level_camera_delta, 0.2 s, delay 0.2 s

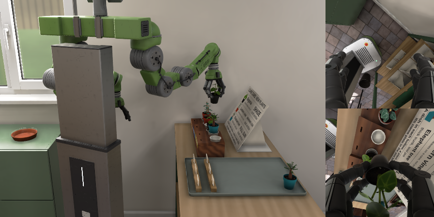R 296 528 1863, 6 99 -15, 92 0 40, 35, tips 19 -25 146, 18 26 146, -18 28 147, -18 -27 146. L -275 680 1862, 0 100 0, 82 0 57, 126, tips 18 74 147, 18 -74 147, -18 -74 147, -18 74 147. Base. Camera 797, 0 31 95, 100 1 0

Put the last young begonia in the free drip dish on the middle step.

R480567532501508500485t500509497i500487496m500484495r500516495 L500500500500500500500 B500500500
